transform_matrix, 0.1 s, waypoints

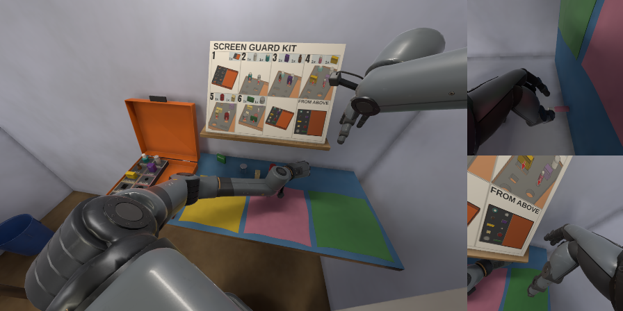R 629 4 377, 0 0 -100, 100 0 0, 96, tips 17 -13 122, 29 106 123, 6 107 125, -18 107 121. L 730 90 68, 78 27 -56, -47 84 -26, 19, tips 17 -22 124, 26 -71 125, 6 -44 75, -13 -40 66. Base. Head 35 42. Camera 119 48 628, 61 43 -67, 57 -82 0
right matrix: 0.000 1.000 0.001 0.629 1.000 0.000 0.000 0.004 0.000 0.001 -1.000 0.377; gripper: 0.096; thumb: 0.017 -0.013 0.122; index: 0.029 0.106 0.123; middle: 0.006 0.107 0.125; ring: -0.018 0.107 0.121
left matrix: -0.399 -0.474 0.785 0.730 -0.471 0.840 0.269 0.090 -0.787 -0.262 -0.558 0.068; gripper: 0.019; thumb: 0.017 -0.022 0.124; index: 0.026 -0.071 0.125; middle: 0.006 -0.044 0.075; ring: -0.013 -0.040 0.066
base: 0.000 0.000 0.000
head: 0.610 0.733

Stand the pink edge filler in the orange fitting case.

right matrix: 0.000 1.000 0.001 0.629 1.000 0.000 0.000 0.005 0.000 0.001 -1.000 0.377
left matrix: -0.398 -0.504 0.767 0.777 -0.516 0.814 0.267 0.100 -0.758 -0.289 -0.584 0.058; thumb: 0.016 -0.022 0.124
head: 0.605 0.733
